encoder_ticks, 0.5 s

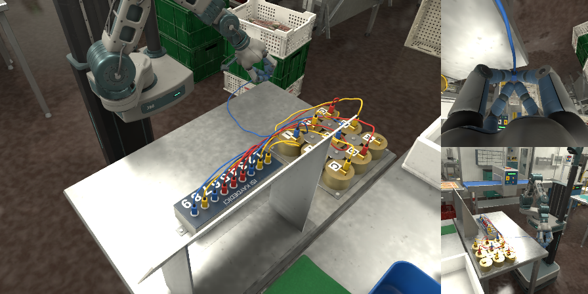R joints 43 -120 23 113 6 8 -37, 333 379 55, 24 55 -80, -42 80 43, 13, tips 0 -20 156, 19 0 156, 0 12 153, -13 0 153. Torso joints 555. Base. Camera 1009 -427 717, -53 46 -71, 66 75 -1
2538,682,2308,3334,2119,2135,1624,13,0,-20,156,19,0,156,0,12,153,-13,0,153,555,0,0,2048

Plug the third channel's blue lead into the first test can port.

2518,737,2214,3213,2171,2362,1975,0,0,-11,152,4,0,149,0,4,149,-6,0,149,555,0,0,2048
